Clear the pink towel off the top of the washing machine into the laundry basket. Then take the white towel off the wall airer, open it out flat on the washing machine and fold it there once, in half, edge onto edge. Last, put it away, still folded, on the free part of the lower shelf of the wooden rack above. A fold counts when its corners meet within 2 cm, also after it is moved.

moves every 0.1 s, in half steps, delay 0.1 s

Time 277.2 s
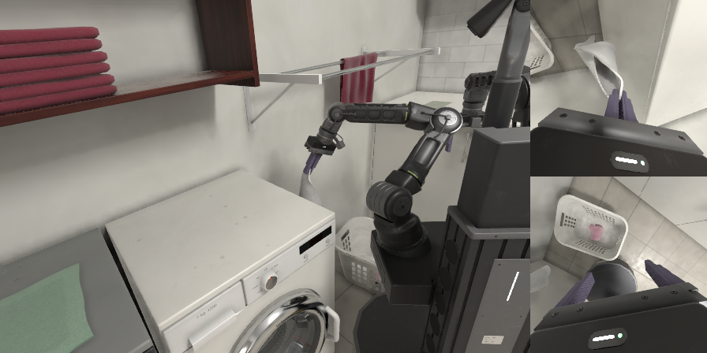C525 R696625520500600500599500489110e677550438 L530628506457590510414463464004e638578471

L437502435488488492500
L436502434489490493500
L437500435491490495500e437472518
L439500441492492499500
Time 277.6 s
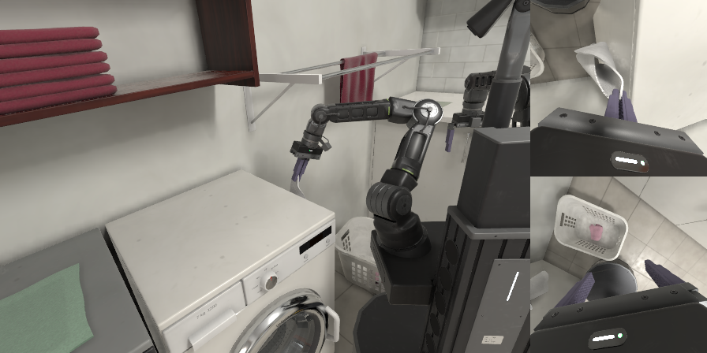C525 R696625521500600500599500489110e677550438 L517629492463593499415465461004e625571478

L439500447493494501500
L441500450494494502500
L439500451494496505500
L441502453494496505500
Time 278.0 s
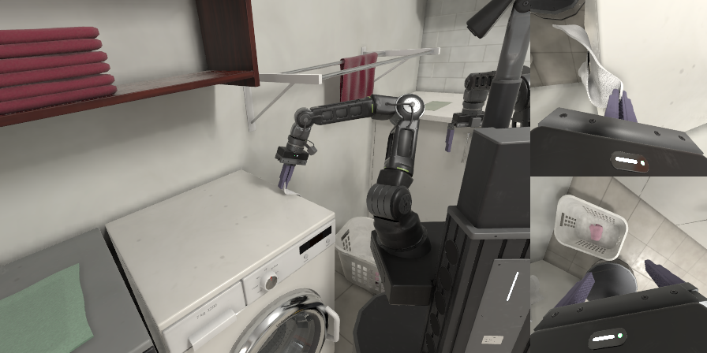C525 R696625520500600500599500489110e677550438 L503629480464593492417464458004e612566481

L440502456494496505500
L439500454495496507500
L441500453495496507500
L441502453495496504500e447488495
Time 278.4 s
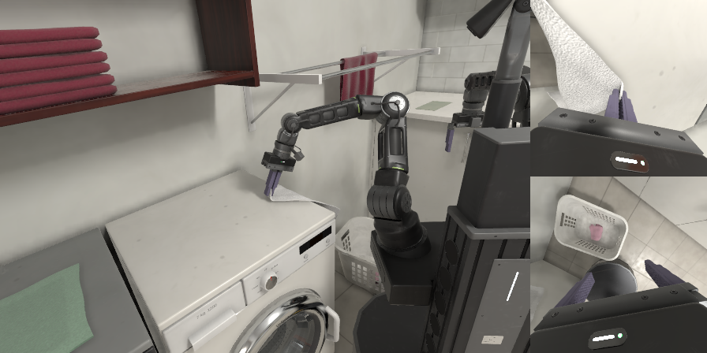C525 R696625520500600500599500489110e677550438 L489630470461591487419459458004e600564482

L439500454495496504500e444488492
L436500454495496507500e446490490
L432500455495498509500
L426500454498502510500
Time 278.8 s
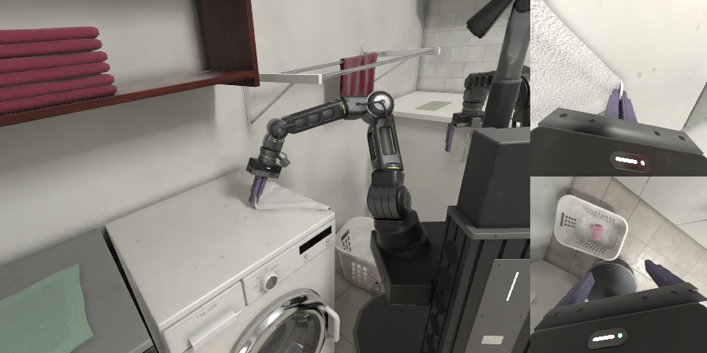C525 R696625520500600500599500489110e677550438 L476630460459589482422455457004e587561480

L421500454498504510500
L418498453496504511500
L416498455497506513500
L415498456497506513500
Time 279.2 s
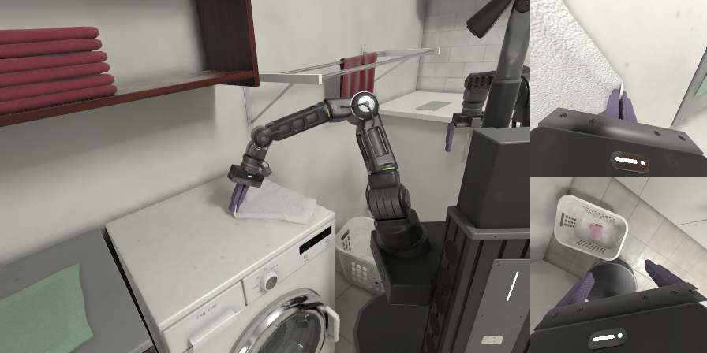C525 R696625520500600500599500489110e677550438 L458631450453586480424449460004e573560475

L415500456496506511500
L416502455498506510500
L416500455499506511500
L423498460499506511495
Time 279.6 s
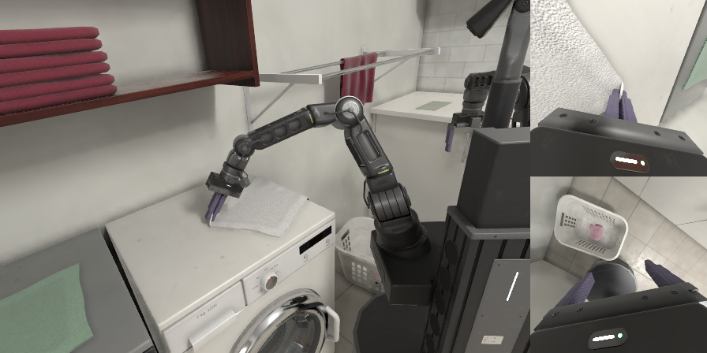C525 R696625520500600500599500489110e677550438 L439631440446582481426443464004e558560465

L428498463499504511500
L428500463499504511500e446532497
L424502461496506511500e440542500
L420504459496506511500e436546488
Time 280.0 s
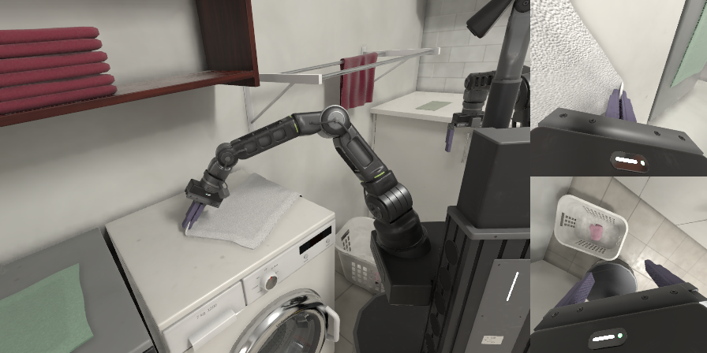C525 R696625520500600500599500489110e677550438 L422630431440578482429437467003e545565459

L418502456499506511500e435552481
L420504457499506511500
L428506463498506510500
L443504472498506507500
